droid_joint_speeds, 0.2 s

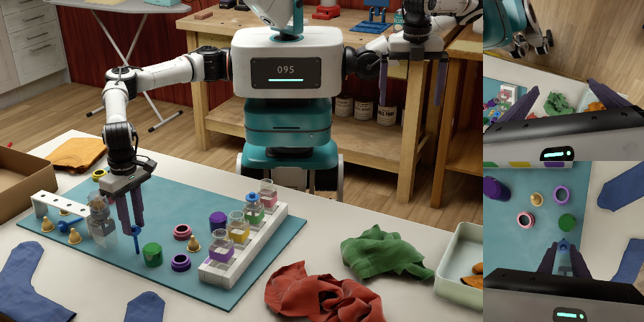R joints 96 47 -99 67 -84 87 -41, 565 -373 99, 0 0 -100, 87 -49 0, 33. L joints 6 120 28 118 -47 101 -141, 288 333 331, 0 0 -100, 0 100 0, 128. Torso joints 329. Base. Camera 1699 81 916, -87 -13 -48, -12 99 -5

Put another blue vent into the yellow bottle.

[0.00, 0.00, 0.00, 0.00, 0.00, 0.00, 0.00, 0.91, 0.00, 0.00, 0.00, 0.00, 0.00, 0.00, 0.00, 0.00, 0.000, 0.000, 0.000, 0.00]
